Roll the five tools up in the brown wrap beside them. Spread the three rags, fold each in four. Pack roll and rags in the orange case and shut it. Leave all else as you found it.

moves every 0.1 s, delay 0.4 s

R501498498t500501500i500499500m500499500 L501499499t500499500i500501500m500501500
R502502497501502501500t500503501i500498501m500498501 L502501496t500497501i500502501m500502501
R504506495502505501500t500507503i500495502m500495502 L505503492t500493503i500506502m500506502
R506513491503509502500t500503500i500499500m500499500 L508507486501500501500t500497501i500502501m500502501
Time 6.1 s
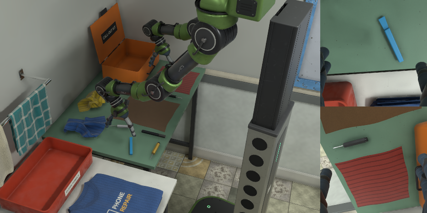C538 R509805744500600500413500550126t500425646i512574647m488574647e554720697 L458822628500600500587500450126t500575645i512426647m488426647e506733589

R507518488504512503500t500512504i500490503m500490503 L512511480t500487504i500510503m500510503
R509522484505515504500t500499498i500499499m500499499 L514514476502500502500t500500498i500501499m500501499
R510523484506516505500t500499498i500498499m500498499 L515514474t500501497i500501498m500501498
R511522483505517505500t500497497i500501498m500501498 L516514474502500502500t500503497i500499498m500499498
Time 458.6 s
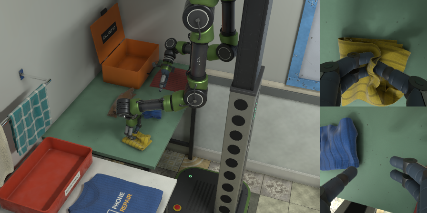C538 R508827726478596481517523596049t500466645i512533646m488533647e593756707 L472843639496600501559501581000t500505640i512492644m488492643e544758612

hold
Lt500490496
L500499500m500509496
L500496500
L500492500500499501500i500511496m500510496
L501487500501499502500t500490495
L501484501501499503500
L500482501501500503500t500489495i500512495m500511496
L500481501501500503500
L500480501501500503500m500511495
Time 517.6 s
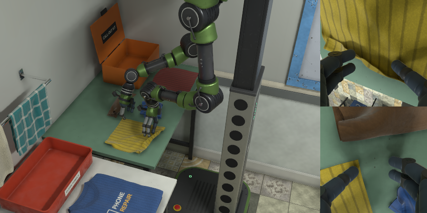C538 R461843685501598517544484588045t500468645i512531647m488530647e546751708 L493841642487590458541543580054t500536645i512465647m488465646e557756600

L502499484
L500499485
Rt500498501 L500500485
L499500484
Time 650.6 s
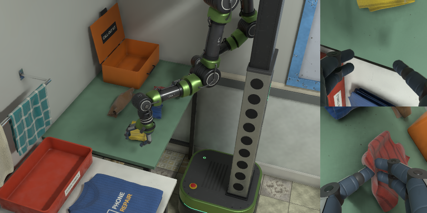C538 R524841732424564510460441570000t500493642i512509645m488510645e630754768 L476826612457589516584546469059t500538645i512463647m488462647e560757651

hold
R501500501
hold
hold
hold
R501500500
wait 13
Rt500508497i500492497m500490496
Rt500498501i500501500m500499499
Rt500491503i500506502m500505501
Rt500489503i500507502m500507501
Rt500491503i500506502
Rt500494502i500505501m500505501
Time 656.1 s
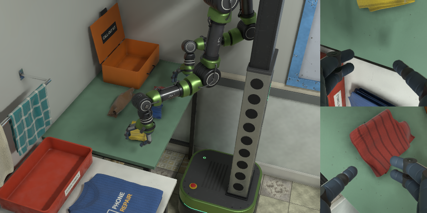C538 R532830737459591508441467574050t500466646i512533647m488533647e627755763 L476826612457589516584546469059t500538645i512463647m488462647e560757651

R493499502492517492500
R494500502493518492500
R493501502493518493500t500499500i500501500
R492502501495519493500
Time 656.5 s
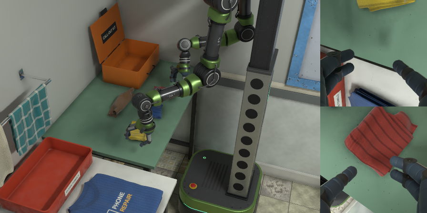C538 R529830737471595505456482588050t500465646i512533647m488533647e622756761 L476826612457589516584546469059t500538645i512463647m488462647e560757651

R492503501496519494500
R491503500498520494500
R491504500498520494500m500501500
R491504500499520494500
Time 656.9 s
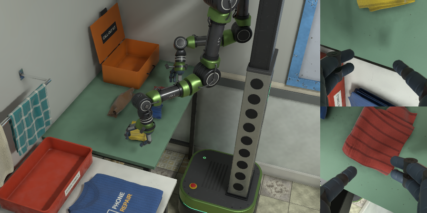C538 R527830738481598502475493597051t500465646i512534647m488534647e618757759 L476826612457589516584546469059t500538645i512463647m488462647e560757651

R491505500499520494500
R490505500499520495500
R491505500499520495500
R492504501499517495500
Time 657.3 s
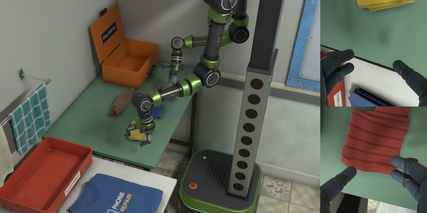C538 R523831738490600502502499600052t500465646i512534647m488534647e613758759 L476826612457589516584546469059t500538645i512463647m488462647e560757651

R494502501499513496500
hold
hold
R501500500
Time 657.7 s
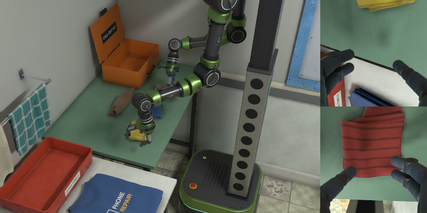C538 R520833738497600502523499597052t500465646i512534647m488534647e610758759 L476826612457589516584546469059t500538645i512463647m488462647e560757651

hold
hold
R501502500t500499500i500501500m500501500
R501504501t500498500i500502500m500502500
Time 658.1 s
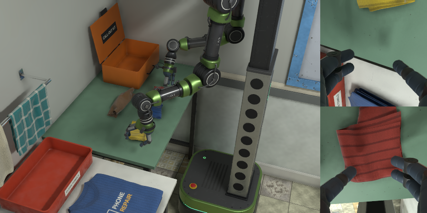C538 R518834738501600501534499594052t500465646i512534647m488534647e608758759 L476826612457589516584546469059t500538645i512463647m488462647e560757651

R501508501
R501510500t500498500i500502500m500502500
R501511500
R501511500
R501509500
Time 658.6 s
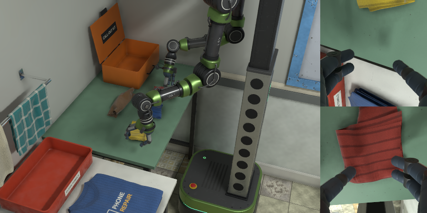C538 R518835738501600501534499594054t500464646i512535647m488535647e608758759 L476826612457589516584546469059t500538645i512463647m488462647e560757651

R501508500
R501507500
R501507500
R501507501
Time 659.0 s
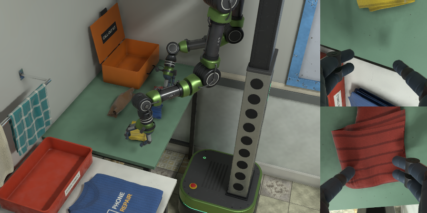C538 R518839738501600501534499594057t500462646i512536647m488536647e607758759 L476826612457589516584546469059t500538645i512463647m488462647e560757651

R501506501
R501506501
R501505500
R501504500
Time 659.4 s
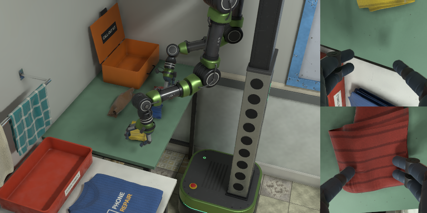C538 R518842738501600501534499594057t500462646i512536647m488536647e606758759 L476826612457589516584546469059t500538645i512463647m488462647e560757651

R501504500
hold
Rt500499500
hold
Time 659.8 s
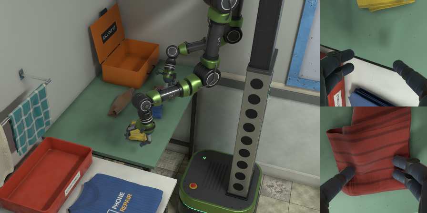C538 R518844738501600501534499594057t500462646i512536647m488537647e605758759 L476826612457589516584546469059t500538645i512463647m488462647e560757651

hold
Rt500501500i500499500m500499500
Rt500507499i500495500m500495500
Rt500513498i500490499m500490499
Rt500516497i500487498m500487498
Rt500514497i500487498m500487498
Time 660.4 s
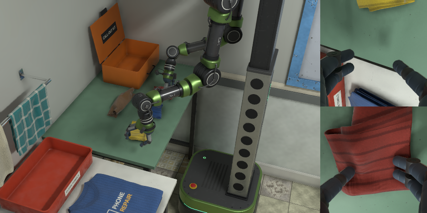C538 R518844738501600501534499594057t500462645i512537647m488537646e604758759 L476826612457589516584546469059t500538645i512463647m488462647e560757651

Rt500512497i500488498m500489498
Rt500508499i500491499m500492499
Rt500503500i500495500m500496500
Rt500502501i500496501m500497501
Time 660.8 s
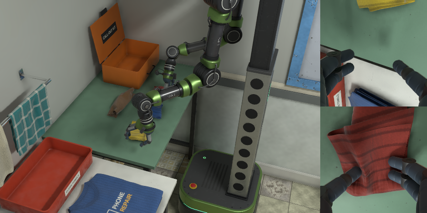C538 R518844738501600501534498594032t500477643i512527645m488526645e604758759 L476826612457589516584546469059t500538645i512463647m488462647e560757651

Rt500502501
Rt500503500i500496500m500497500
Rt500508498i500492498m500493498
Rt500509497i500491498m500492498
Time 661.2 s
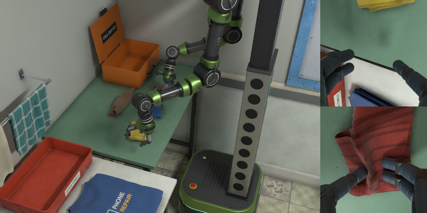C538 R518844738500600501534499594018t500483643i512519645m488518645e604758759 L476826612457589516584546469059t500538645i512463647m488462647e560757651

R501502501t500509497i500492498
Rt500506499i500494499m500495499
Rt500505499i500495499m500496499
Rt500505499i500495499m500495499
Rt500505499i500495499
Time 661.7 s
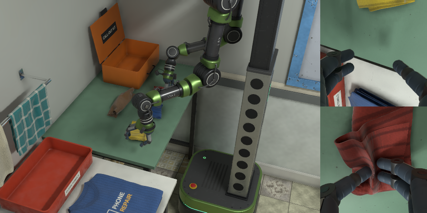C538 R518845738501600501534499594005t500490641i512512644m488512644e604758759 L476826612457589516584546469059t500538645i512463647m488462647e560757651

Ri500495499m500495499
Rt500506498m500494498
Ri500494498
Rt500507498
Rm500494498
Rm500493498
Rt500507497i500493498
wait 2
R502500501
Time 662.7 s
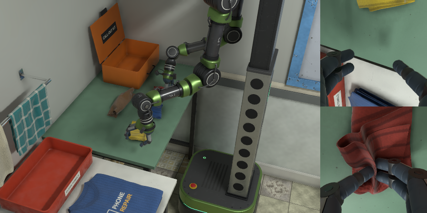C538 R518845738501600501534499594000t500493642i512510644m488510645e604758759 L476826612457589516584546469059t500538645i512463647m488462647e560757651

R502498501
R501495501
R501492500t500508497i500492497m500493497
R500489500
R500489500
R501489500m500492497
R501489501
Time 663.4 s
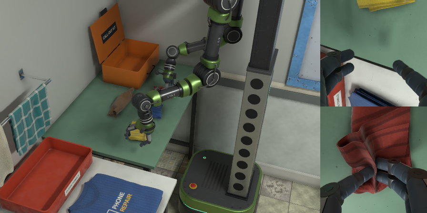C538 R518844738501600501534499594000t500492642i512510645m488509645e605758759 L476826612457589516584546469059t500538645i512463647m488462647e560757651

R501489501
R500490501
R501491500
R501493500
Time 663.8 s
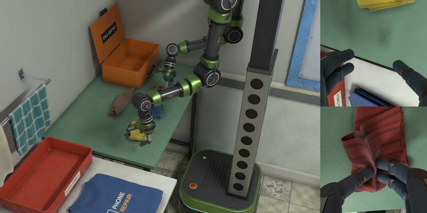C538 R518840738501600501534499594000t500493643i512510645m488509645e606758759 L476826612457589516584546469059t500538645i512463647m488462647e560757651

hold
hold
hold
R499495502
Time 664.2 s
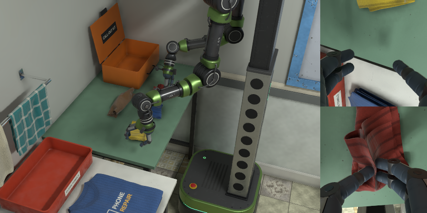C538 R518837738501600501534499594000t500493643i512510645m488509645e607758759 L476826612457589516584546469059t500538645i512463647m488462647e560757651

R497491504500500501500
R495484507500499502500
R494480509
R493478511500498502500
R492477511500498502500
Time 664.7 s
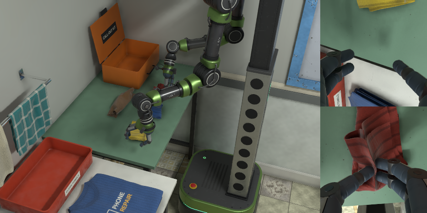C538 R517835738501600501534499594000t500493643i512510645m488509645e607758759 L476826612457589516584546469059t500538645i512463647m488462647e560757651

R492478511500497502500
R492478512501497502500
R492478513501496502500
R492479513501495501500
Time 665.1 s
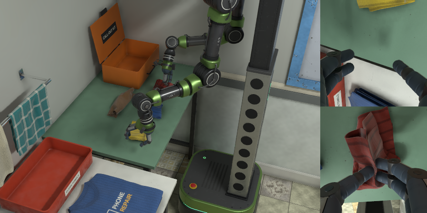C538 R515829741499600501533499594000t500493643i512510645m488509645e607758759 L476826612457589516584546469059t500538645i512463647m488462647e560757651

R492479514501495501500
R492479514501495502500
R492479515501495502500
R493479514501494502500
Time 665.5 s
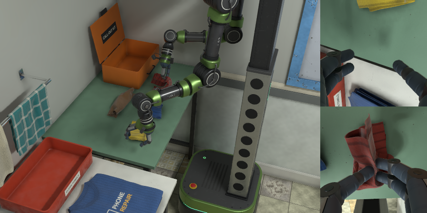C538 R512822745496600502529500596000t500493643i512510645m488509645e605758759 L476826612457589516584546469059t500538645i512463647m488462647e560757651

R494479514501494502500
R495478514502494503500
R496478514502493503500
R498477514503493503500
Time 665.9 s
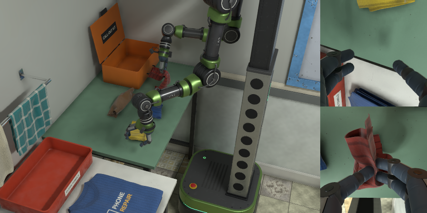C538 R508813751494600502523499597000t500493643i512510645m488509645e602758759 L476826612457589516584546469059t500538645i512463647m488462647e560757651

R500477514503492504500
R501478513503492504500
R501481512502493504500
R501486509
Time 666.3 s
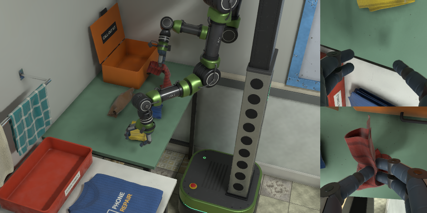C538 R506807755490599504516498599000t500493643i512510645m488509645e600758759 L476826612457589516584546469059t500538645i512463647m488462647e560757651

R501491505501497501500
hold
hold
hold
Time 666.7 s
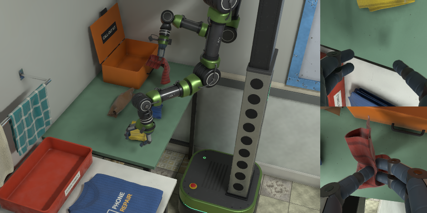C538 R506799760485599506507495600000t500493643i512510645m488509645e599758760 L476826612457589516584546469059t500538645i512463647m488462647e560757651

hold
hold
hold
hold
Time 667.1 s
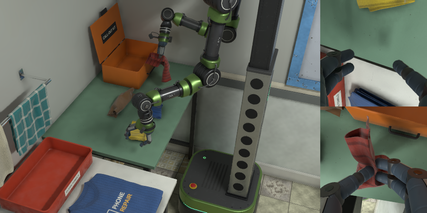C538 R506797761484599506504494600000t500493643i512510645m488509645e599757760 L476826612457589516584546469059t500538645i512463647m488462647e560757651

hold
hold
hold
hold
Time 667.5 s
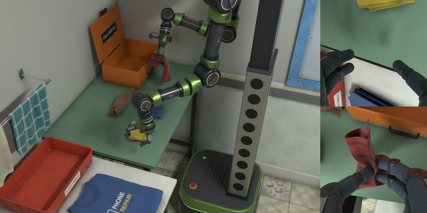C538 R506797761484599506504494600000t500493643i512510645m488509645e599757760 L476826612457589516584546469059t500538645i512463647m488462647e560757651

hold
hold
hold
hold
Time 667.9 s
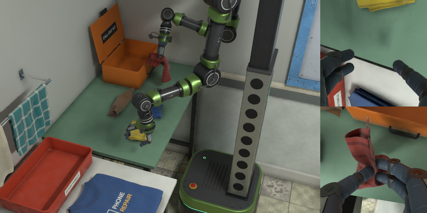C538 R506797761484599506504494600000t500493643i512510645m488509645e599757760 L476826612457589516584546469059t500538645i512463647m488462647e560757651

hold
hold
hold
hold
